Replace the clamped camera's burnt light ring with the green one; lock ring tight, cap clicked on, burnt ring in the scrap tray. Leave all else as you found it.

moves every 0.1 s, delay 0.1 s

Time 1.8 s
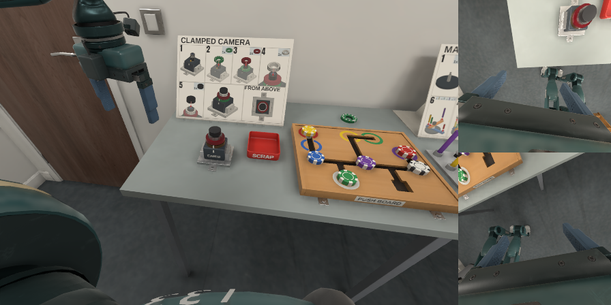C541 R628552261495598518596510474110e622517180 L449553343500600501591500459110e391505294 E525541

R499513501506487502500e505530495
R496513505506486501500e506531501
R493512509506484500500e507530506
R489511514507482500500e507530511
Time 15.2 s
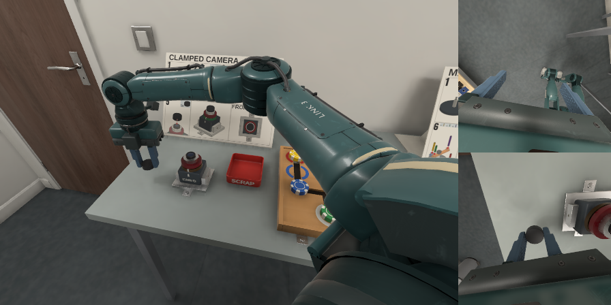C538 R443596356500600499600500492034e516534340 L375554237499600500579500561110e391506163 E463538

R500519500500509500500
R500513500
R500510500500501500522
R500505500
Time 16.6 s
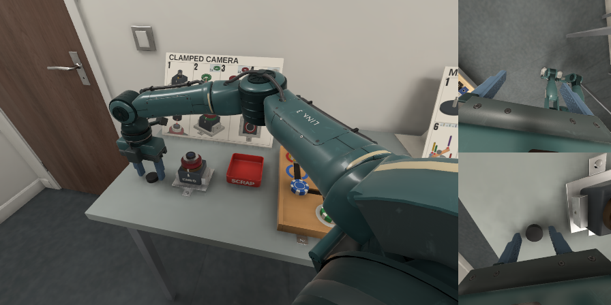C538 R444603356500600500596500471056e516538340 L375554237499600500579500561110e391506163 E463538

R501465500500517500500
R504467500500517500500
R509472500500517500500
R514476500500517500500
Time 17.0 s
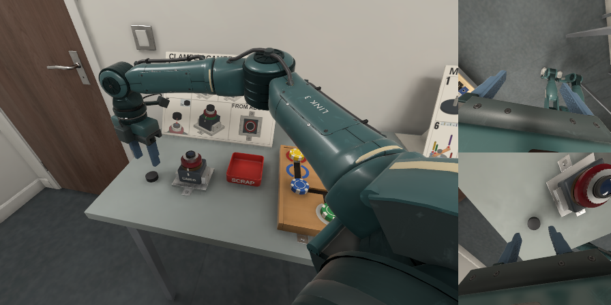C538 R444589356500600500587500451056e517529340 L375554237499600500579500561110e391506163 E463538

R520481500500517500500
R525486500500517500500
R530490500500517500500e530491505
R533494500499517500500e534492504
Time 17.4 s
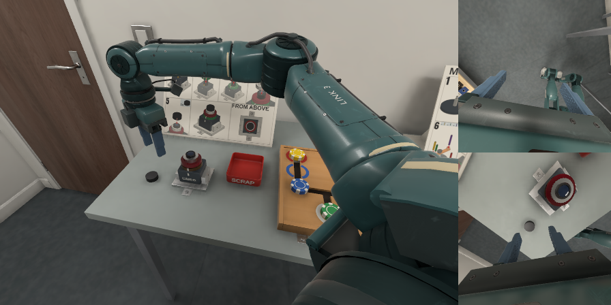C538 R453579356500600500569500427056e526524341 L375554237499600500579500561110e391506163 E463538

R536496500499517500500
R536498500500517500500
R529501500500514500500
R521507500500510499500
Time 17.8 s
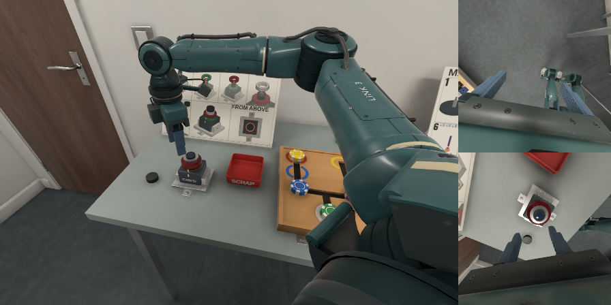C538 R466578355499600500550500414056e542523343 L375555237499600500579500561110e391506163 E463538

R512516500500505499500
R504521499
R501519500
R500515500
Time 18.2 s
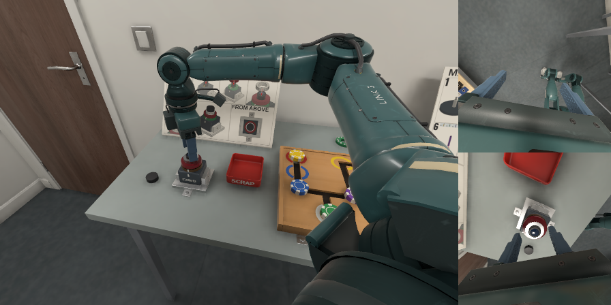C538 R474583355500600500539500408056e548525343 L375555237499600500579500561110e391506163 E463538

R500508500
hold
hold
R500500500500500500471
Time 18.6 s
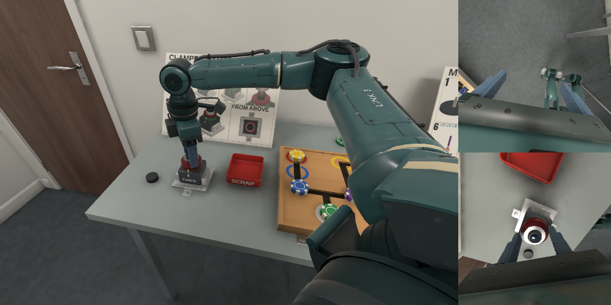C538 R474587355500600500539500408056e548527343 L375555237499600500579500561110e391506163 E463538

hold
hold
hold
hold
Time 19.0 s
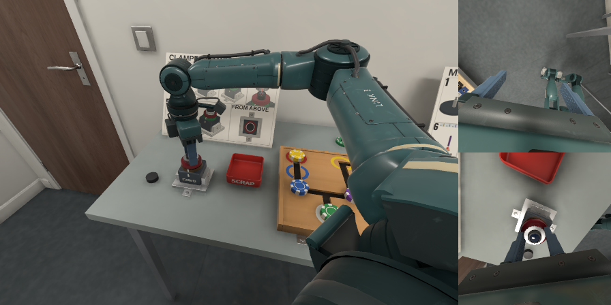C538 R474587355500600500539500408039e548527343 L375555237499600500579500561110e391506163 E463538

hold
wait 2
R500499500500493500500
R500499500500483500500
R499499500500467500500e499500500
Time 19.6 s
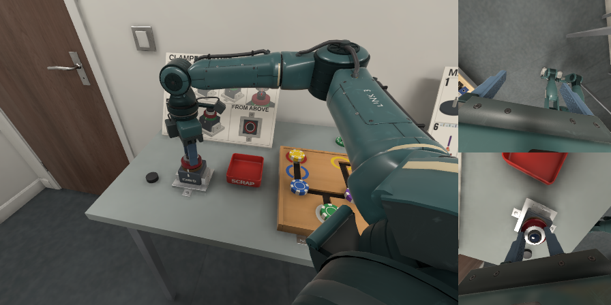C538 R474587355500600500546500411039e548527343 L375555237499600500579500561110e391506163 E463538

R500499500500454500500
R500499500499448500500
R500499500499448500500e500501500
R500499500500448500500
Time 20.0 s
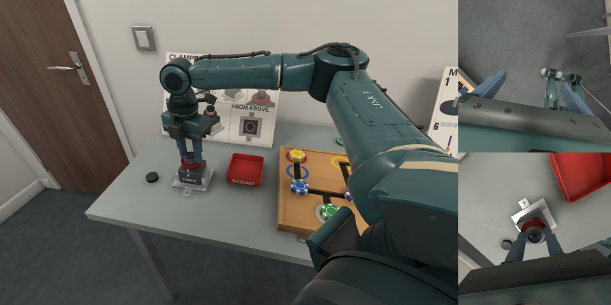C538 R474587355500600500592500461038e548528344 L375554237499600500579500561110e391506163 E463538

R500499500500449500500
R500499500500448500500e500500500
R500499500500447500500
R500499500500447499500
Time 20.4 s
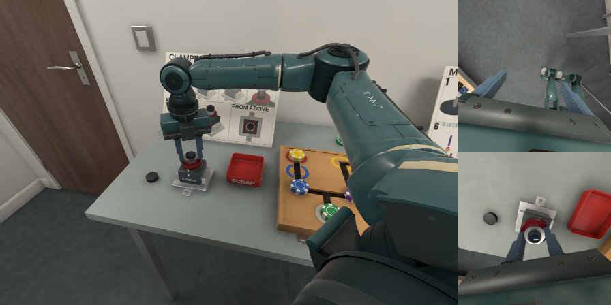C538 R474587355499600500593500537038e548529344 L375554237499600500579500561110e391506163 E463538

R500499500500448499500
R500499500500448500500
R500499500500448500500e500499500
R500499500500448499500
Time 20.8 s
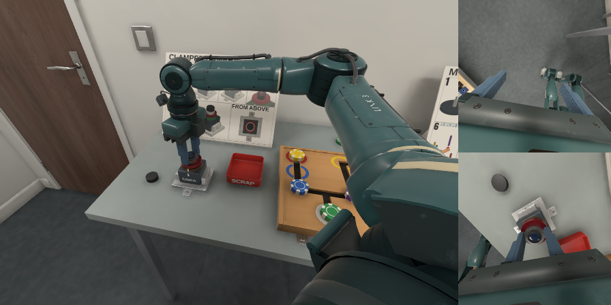C538 R474587355499600500538500592038e548531344 L375554237499600500579500561110e391506163 E463538

R500499500500448499500
R500499500500448500500
R500499500500448500500e500501500
R500499500500448500500
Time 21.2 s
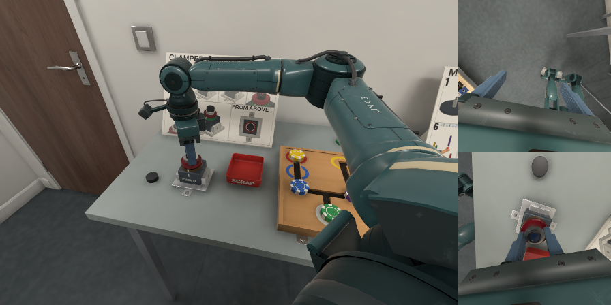C538 R474587355500600500460500592038e548532344 L375554237499600500579500561110e391506163 E463538

R500499500500449500500
R500499500500449500500e500500500
R500499500500447500500
R500499500499447500500
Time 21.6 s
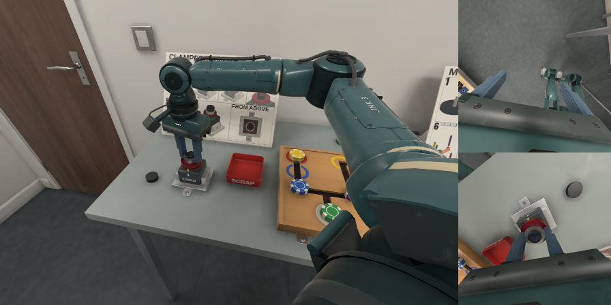C538 R474587355500600500407500536038e548532344 L375554237499600500579500561110e391506163 E463538

R500500500499448500500
R500500500500448500500e499498500
R500500500500449500500
R500500500500448500500
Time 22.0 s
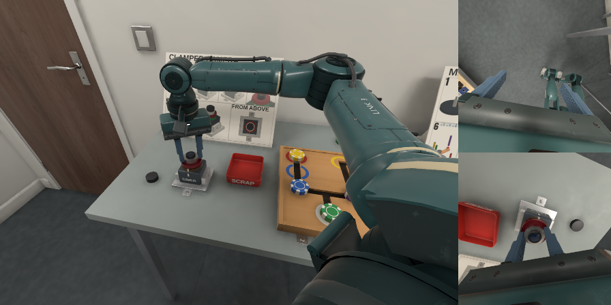C538 R474587355500600500409500459038e548533344 L375554237499600500579500561110e391506163 E463538

R499500500500451500500
R499500500500469500500
R499500500500489500500
hold
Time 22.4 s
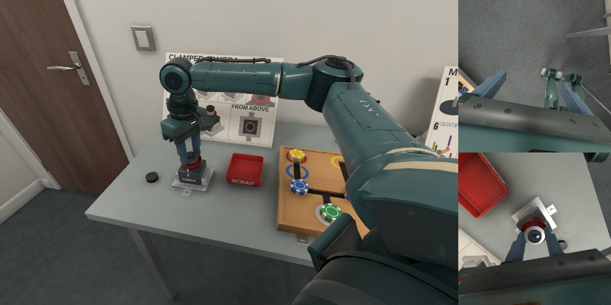C538 R474587355500600500445500417038e548534344 L375554237499600500579500561110e391506163 E463538

hold
R500500500500501500510
R499500500500501500509
hold
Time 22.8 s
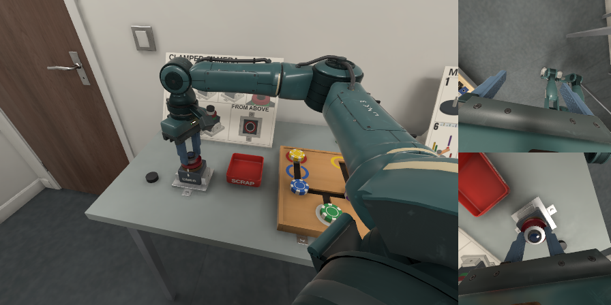C538 R474587355500600500445500416039e548534344 L375554237499600500579500561110e391506163 E463538

R500500500
R501500500500501500500
R501500500500508500500
R500500500500517500500
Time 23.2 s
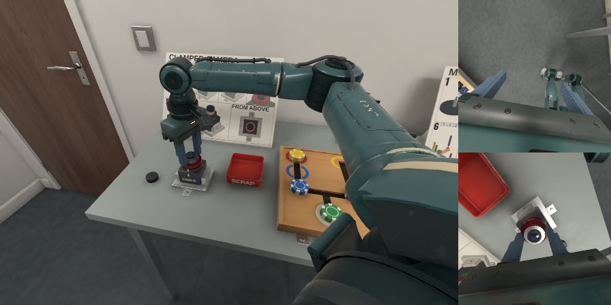C538 R474587355500600500444500417047e548534344 L375554237499600500579500561110e391506163 E463538

R500501500500531500500e498497500
R500501500500544500500
R500500500500549500500
R500500500500551500500e498497500
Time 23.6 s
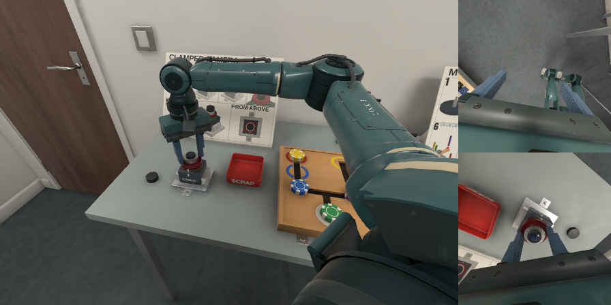C538 R474587355500600500414500449047e548534344 L375554237499600500579500561110e391506163 E463538

R500500500500551500500
R500499500500551500500
R500500500500551500500e498497500
R500500500500551500500
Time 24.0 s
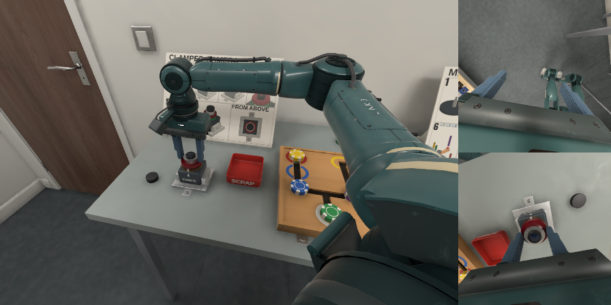C538 R474587355500600500403500524047e548533344 L375554237499600500579500561110e391506163 E463538

R500500500500550500500
R500500500500550499500e498498500
R500500500500552499500
R500500500501551500500e501495499
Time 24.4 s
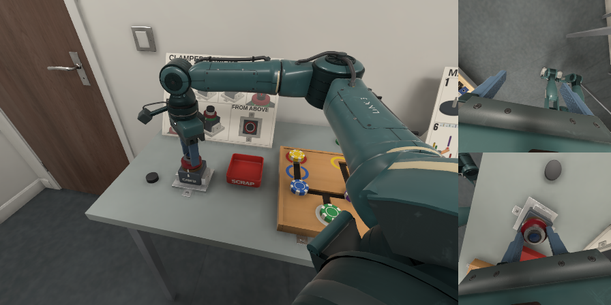C538 R474587355500600500457500590047e548532344 L375555237499600500579500561110e391506163 E463538

R500500500500550500500
R500499500500551500500
R500500500500551500500
R500501500500551500500e499497500
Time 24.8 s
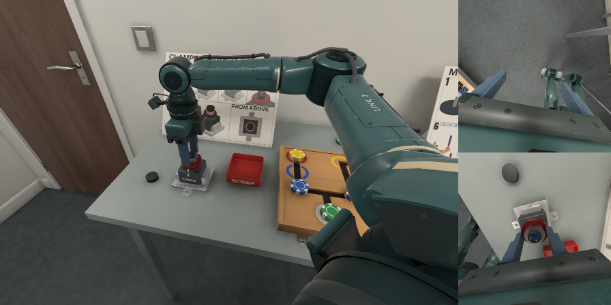C538 R474587355500600500532500595047e548531344 L375554237499600500579500561110e391506163 E463538

R500500500500551500500
R500500500501551500500
R500500500501551500500e500496499
R500500500500551500500
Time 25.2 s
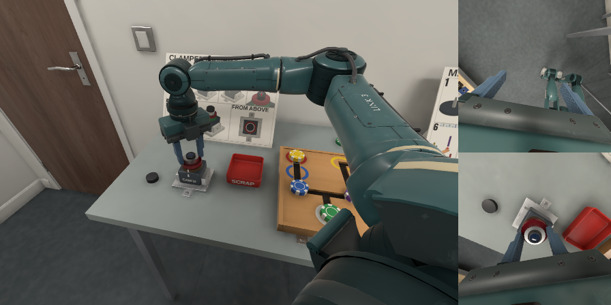C538 R474587355500600500589500545047e548530344 L375555237499600500579500561110e391506163 E463538

R500499500500551501500
R500500500500551501500e500497500
R500500500500550500500
R500500500500547500500
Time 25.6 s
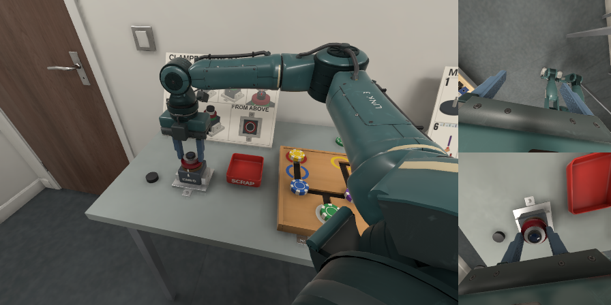C538 R474587355500600500595500470047e548529344 L375554237499600500579500561110e391506163 E463538

R500500500500530500500
R500500500
hold
R500500500500500500480
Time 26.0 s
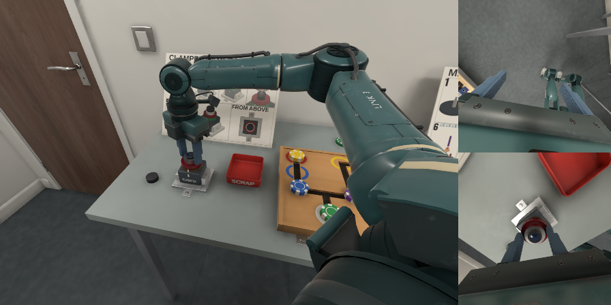C538 R474587355500600500578500438047e548529344 L375555237499600500579500561110e391506163 E463538

hold
hold
hold
R500500500500498500500
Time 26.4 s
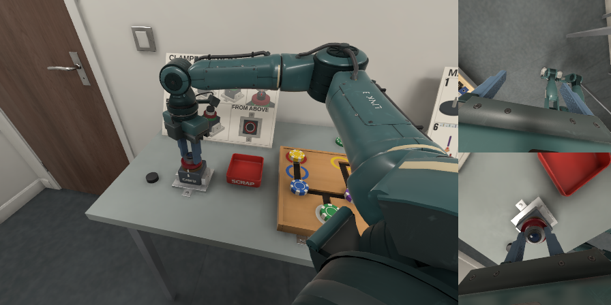C538 R474587355500600500578500437038e548529344 L375555237499600500579500561110e391506163 E463538

R500499500500492500500e500496499
R500499500500483500500
R500499500500468500500
R500499500500456500500
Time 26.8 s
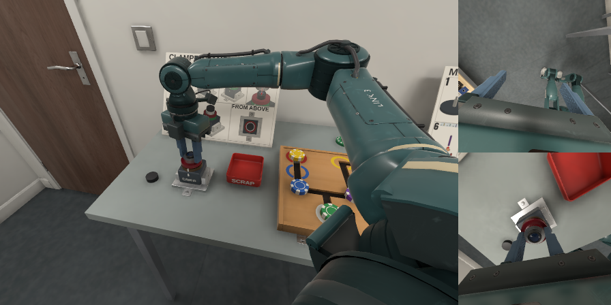C538 R474587355500600500586500448038e548527343 L375554236499600500579500561110e391506163 E463538

R500499500500450500500
R500499500500449500500e500500500
R500499500500449500500
R500499500500449500500
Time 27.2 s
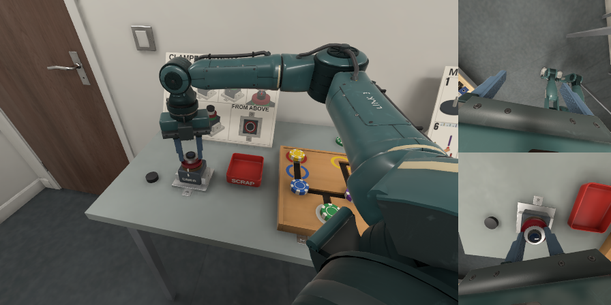C538 R474587355500600500596500527038e548529344 L375554237499600500579500561110e391506163 E463538

R499499500500449500500
R499499500500449500500e499499500
R500499500500449500500
R500499500500448500500
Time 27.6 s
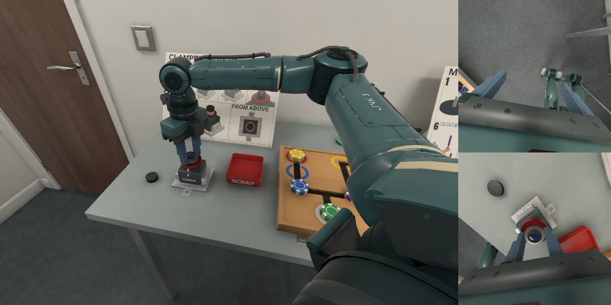C538 R474587355500600500550500586038e548530344 L375554237499600500579500561110e391506163 E463538

R500499500500448500500
R499499500500449500500e500500500
R499499500500449500500
R499499500500449500500
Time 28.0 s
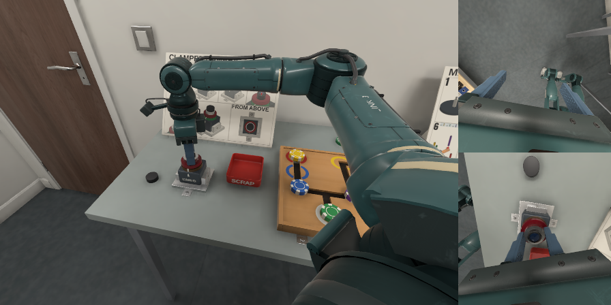C538 R474587355500600500475500597038e548531344 L375554237499600500579500561110e391506163 E463538

R499499500500448500500
R500499500500449500500e500500500
R500499500500449500500
R500499500500450499500
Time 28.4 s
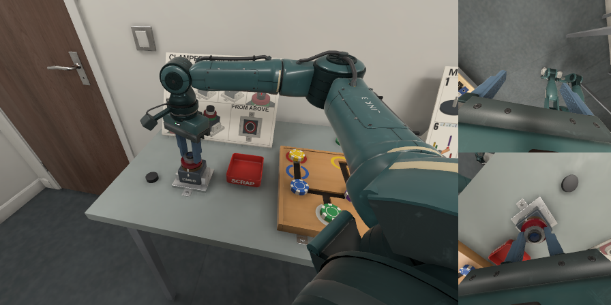C538 R474587355499600500414499551038e548532344 L375554237499600500579500561110e391506163 E463538

R499499500500449499500
R499499500499449500500e499500500
R499500500499449500500
R500500500500448500500
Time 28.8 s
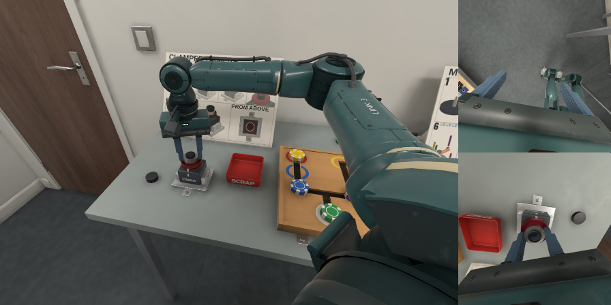C538 R474587355500600500403500476038e548533344 L375554237499600500579500561110e391506163 E463538

R500500500500449500500
R500500500500453500500e500499500
R500500500500470500500
hold
